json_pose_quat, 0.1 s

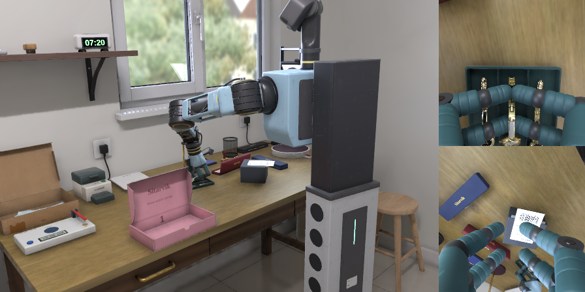R 422 -180 239, 17 13 -98, -86 50 -8, 17, tips 19 -16 131, 19 16 131, -19 17 131, -19 -16 131. L 554 163 11, 1 -19 -98, -100 -4 0, 0, tips 19 7 108, 19 -7 108, -19 -6 108, -19 6 108. Base. Camera -930 896 584, 85 -47 -25, -50 -87 -3
{"right": {"position": [0.422, -0.180, 0.239], "rotation": [0.109, -0.501, 0.858, 0.015], "gripper": 0.017, "thumb": [0.019, -0.016, 0.131], "index": [0.019, 0.016, 0.131], "middle": [-0.019, 0.017, 0.131], "ring": [-0.019, -0.016, 0.131]}, "left": {"position": [0.554, 0.163, 0.011], "rotation": [0.065, 0.717, -0.691, 0.067], "gripper": 0.000, "thumb": [0.019, 0.007, 0.108], "index": [0.019, -0.007, 0.108], "middle": [-0.019, -0.006, 0.108], "ring": [-0.019, 0.006, 0.108]}, "base": [0.000, 0.000, 0.000]}

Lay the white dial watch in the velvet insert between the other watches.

{"right": {"thumb": [0.019, -0.017, 0.131], "index": [0.019, 0.017, 0.131]}, "left": {"position": [0.554, 0.174, 0.003], "rotation": [0.011, 0.720, -0.694, 0.011], "thumb": [0.019, 0.004, 0.106], "index": [0.019, -0.002, 0.105], "middle": [-0.019, -0.003, 0.105], "ring": [-0.019, 0.003, 0.105]}}
